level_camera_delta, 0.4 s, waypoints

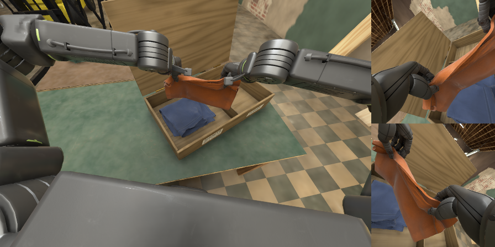R 143 311 360, -3 99 15, -17 -16 97, 3, tips 12 38 103, 17 55 105, 3 53 106, -10 45 101, -23 48 92. L -34 311 394, 3 99 15, -21 15 -97, 7, tips 14 -37 102, 17 -57 106, 3 -55 104, -10 -48 101, -23 -51 92. Base. Head 8 58. Camera 637, 0 85 53, 100 0 0

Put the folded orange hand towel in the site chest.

R496498498498501499497t508539468i500473487m501486494r501497499l500500500 L494500498499500500493t506466473i500528488m501510496r499502499l500500500 B527476488
